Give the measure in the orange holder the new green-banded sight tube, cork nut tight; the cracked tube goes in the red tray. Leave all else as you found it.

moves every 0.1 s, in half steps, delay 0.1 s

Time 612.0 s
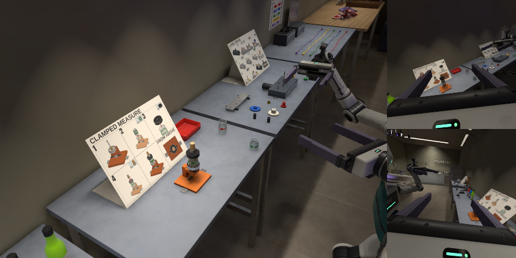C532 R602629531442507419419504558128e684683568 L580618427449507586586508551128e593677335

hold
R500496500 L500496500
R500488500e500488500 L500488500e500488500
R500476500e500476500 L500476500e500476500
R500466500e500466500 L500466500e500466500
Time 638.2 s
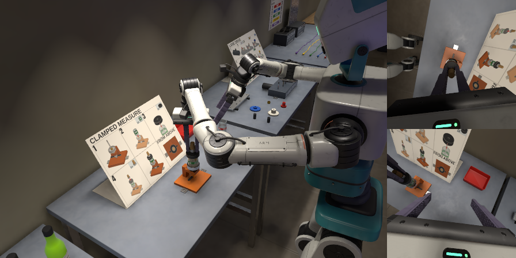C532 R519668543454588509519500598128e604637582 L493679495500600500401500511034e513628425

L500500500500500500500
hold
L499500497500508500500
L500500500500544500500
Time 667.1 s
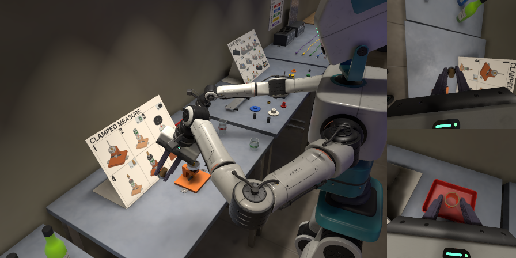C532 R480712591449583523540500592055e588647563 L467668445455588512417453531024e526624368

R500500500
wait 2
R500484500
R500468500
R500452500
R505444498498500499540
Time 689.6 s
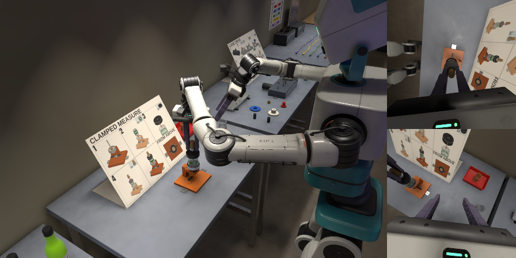C532 R519668543453588509519500598074e604635583 L493678495500600500403500524024e513626424

L501510498
L501508498
hold
hold
L500504500500546500500
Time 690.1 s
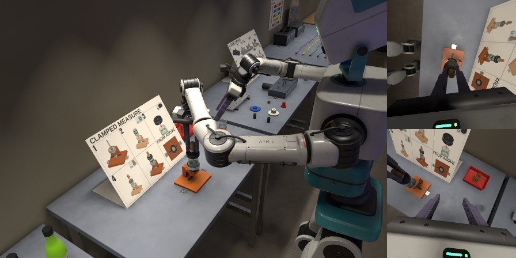C532 R519668543453588509519500598074e604635583 L493679495500600500403500524024e513627424

L501504498500592500500
L501504498500608500500
L501504498500610500500
L501504498500612500500
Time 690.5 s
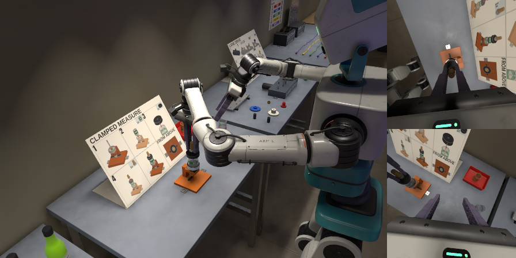C532 R519668543453588509519500598074e604635583 L493679495500600500437500578024e513625424

L501504498500612500500
L501504498500612500500
L501504498500612500500
L501504498500612500500
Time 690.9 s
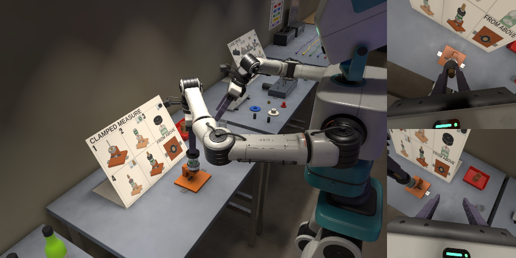C532 R519668543453588509519500598074e604635583 L493679495500600500516500599024e513624424

L501504498500612500500
L501504498500612500500
L501504498500610500500
L501504498500610500500
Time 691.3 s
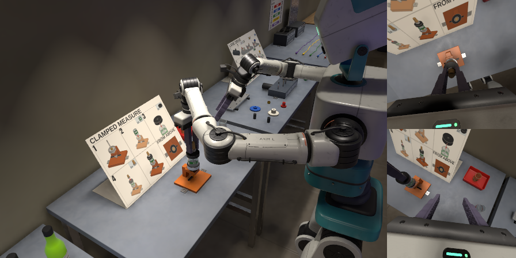C532 R519668543453588509519500598074e604635583 L493679495500600500584500555024e513623424

L501504498500612500500
L501504498500612500500
L501504498500612500500
L501504498500612500500
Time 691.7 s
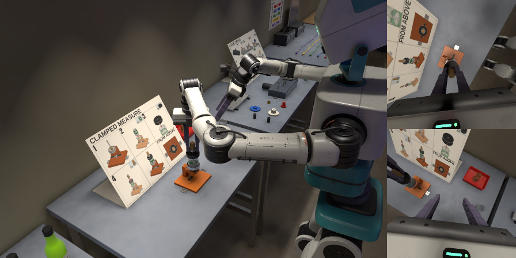C532 R519668543453588509519500598074e604635583 L493679495500600500597500475024e513622423

L501504498500612500500
L501504498500612500500
L501504498500612500500
L501504498500612500500
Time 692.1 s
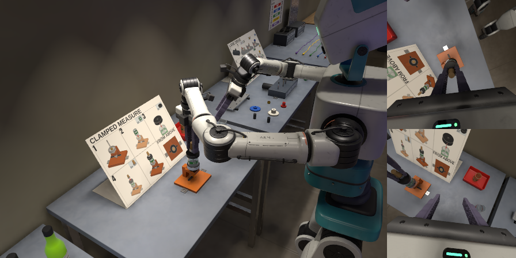C532 R519668543453588509519500598074e604635583 L493679495500600500546500411024e513622423

L501504498500610500500
L501504498500610500500
L501504498500612500500
L501504498500612500500
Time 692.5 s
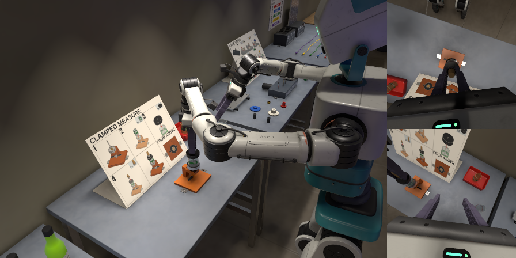C532 R519668543453588509519500598074e604635583 L493679495500600500466500406024e513621423

L501504498500604500510
L501504498500566500509
L501504498500524500500
hold
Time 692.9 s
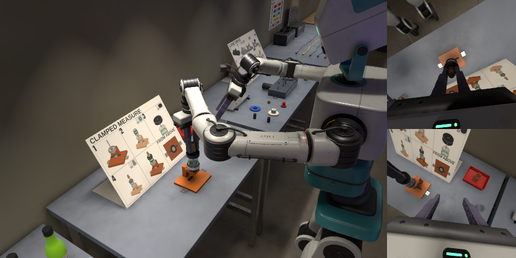C532 R519668543453588509519500598074e604635583 L493679495500600500419500442024e513621423

hold
hold
L499500502500494500500
L499500502500456500500
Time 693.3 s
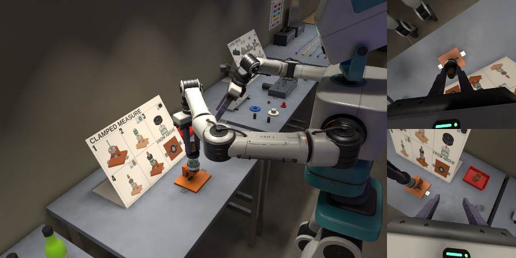C532 R519668543453588509519500598074e604635583 L493680495500600500419500442033e513621423

L500500500500416500500
L500500500500398500500
L500500500500396500500
L500500500500394500500
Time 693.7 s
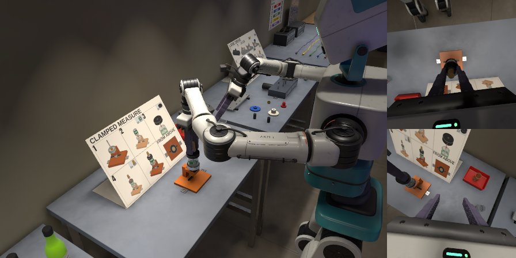C532 R519668543453588509519500598074e604635583 L493680495500600500467500405033e513621423

L500500500500394500500
L500500500500396500500
L500500500500396500500
L500500500502394501500
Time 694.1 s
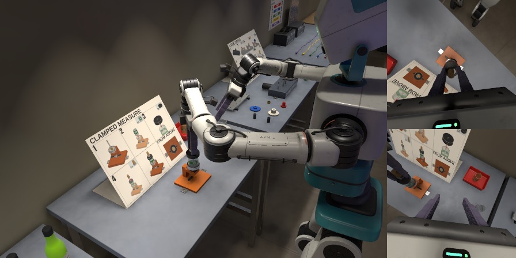C532 R519668543453588509519500598074e604635583 L493680495500600500545499411033e513622424

L500500500502394501500
L500500500500394500500
L500500500500396500500
L502500501500396500500
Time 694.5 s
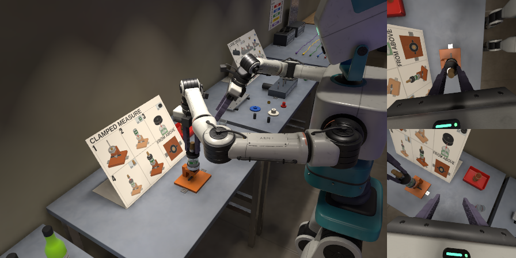C532 R519668543453588509519500598074e604635583 L493680495500600500595500470033e513623423

L500500500500394500500
L500500500500394500500
L500500500500396500500
L500500500500396500500
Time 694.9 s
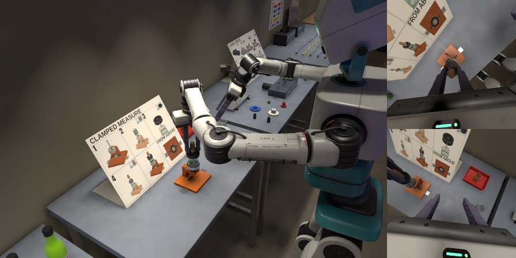C532 R519668543453588509519500598074e604635583 L493680495500600500588500547033e513623424

L500500500500394500500
L500500500500394500500
L500500500500396500500
L500500500500396500500
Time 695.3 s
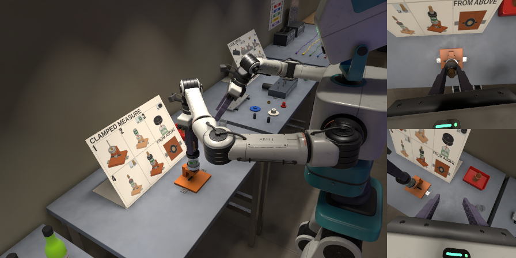C532 R519668543453588509519500598074e604635583 L493680495500600500528500596033e513624424

L500500500500394500500
L500500500500394500500
L500500500500396500500
L500502500500396500500
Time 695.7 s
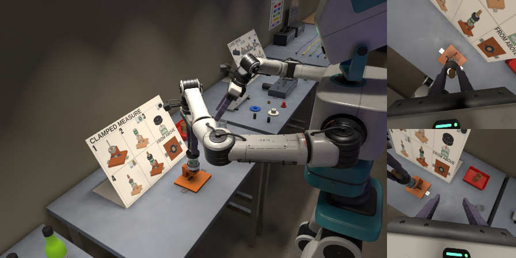C532 R519668543453588509519500598074e604635583 L493679495500600500442500582033e513625424

L500502500500402500500
L500500500500438500500
hold
hold
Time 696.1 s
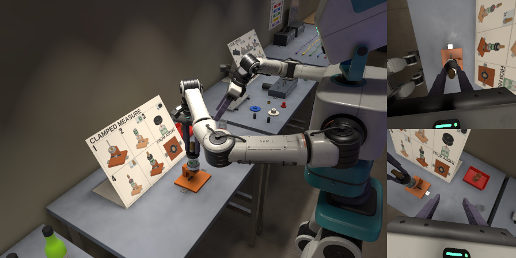C532 R519668543453588509519500598074e604635583 L493680495500600500411500546033e513626424

L500500500498500499467
hold
hold
hold
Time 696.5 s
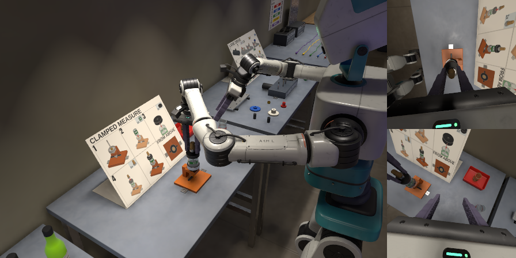C532 R519668543453588509519500598074e604635583 L493680495500600500411500546033e513626424

hold
hold
hold
hold
L500500500502544501500
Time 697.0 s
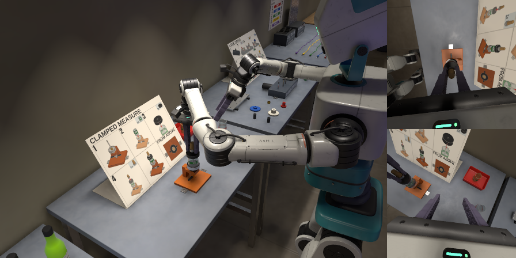C532 R519668543453588509519500598074e604635583 L493680495500600500411500546024e513626424

L500500500502588501500
L500500500500604500500
L500500500500606500500
L501500498500606500500
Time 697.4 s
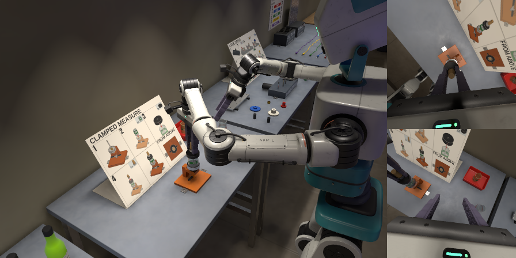C532 R519668543453588509519500598074e604635583 L493680495500600500464500593024e513625424

L501500498500606500500
L501500498500606500500
L501500498500604500500
L501500498500604500500
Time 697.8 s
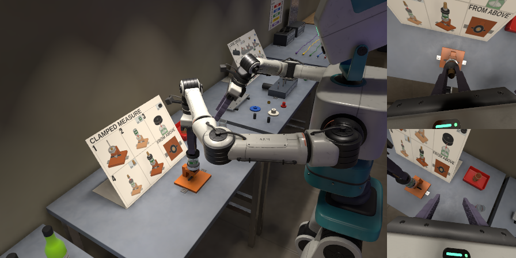C532 R519668543454588509519500598074e604635583 L493680495500600500551500586024e513624424

L501500498500606500500
L501500498500606500500
L501500498500606500500
L501500498500604500500
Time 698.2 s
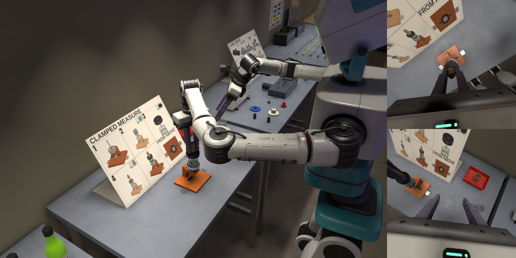C532 R519668543454588509519500598074e604635583 L493680495500600500594500533024e513623423

L501500498500604500500
L501500498500606500500
L499500497500606500500
L499500497500606500500
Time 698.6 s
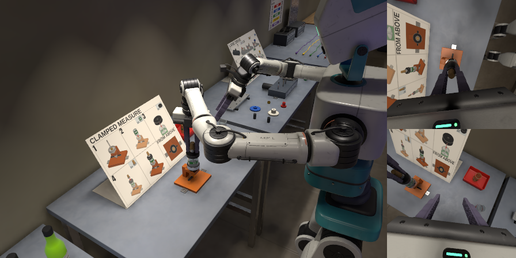C532 R519668543453588509519500598074e604635583 L493680495500600500590500455024e513622423

L499500497500604500500
L499500497500604500500
L499500497500606500500
L499500497500606500500
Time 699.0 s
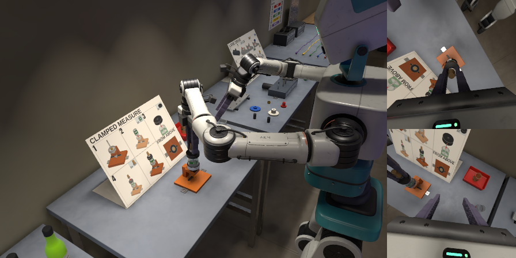C532 R519668543453588509519500598074e604635583 L493680495500600500530500405024e513622423

L499500497500604500500
L498500499500604500500
L498500499500606500500
L498500499500606500500
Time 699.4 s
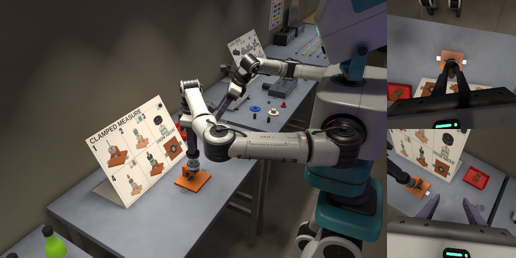C532 R519668543453588509519500598074e604635583 L493680495500600500453500412024e513621423

L498500499500598500510
L500500500500560500509
L500500500500520500500
hold
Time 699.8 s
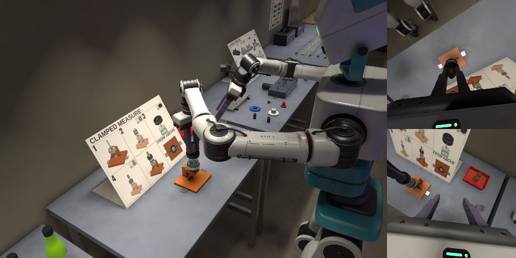C532 R519668543453588509519500598074e604635583 L493680495500600500418500442024e513621423

L500500500500500500500
L500500500
L500500500500492500500
L500500500500456500500
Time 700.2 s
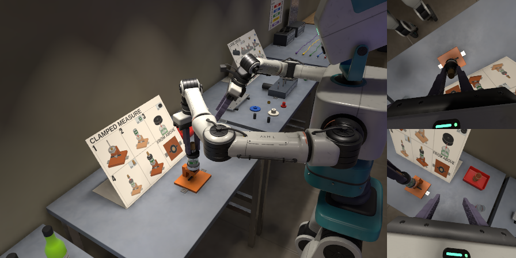C532 R519668543453588509519500598074e604635583 L493680495500600500420500441033e513621423

L500500500500416500500
L500500500500398500500
L500500500500396500500
L500500500500396500500
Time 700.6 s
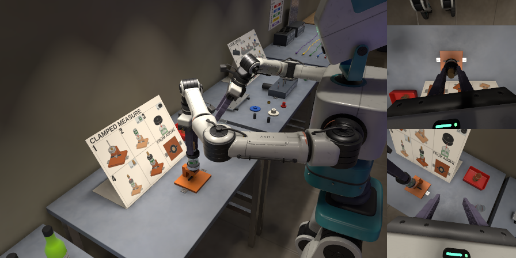C532 R519668543453588509519500598074e604635583 L493680495500600500477500403033e513621423

L502500501500394500500
L502500501500394500500
L500500500500396500500
L498500499500396500500
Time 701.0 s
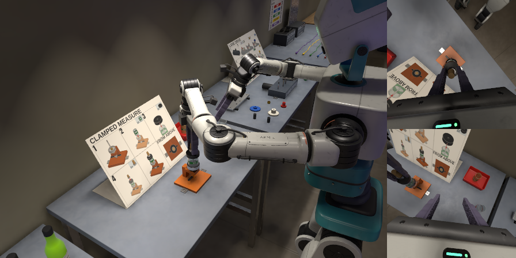C532 R519668543453588509519500598074e604635583 L493680495500600500561500421033e513622423

L500500500500394500500
L500500500500394500500
L500500500500396500500
L500500500500396500500
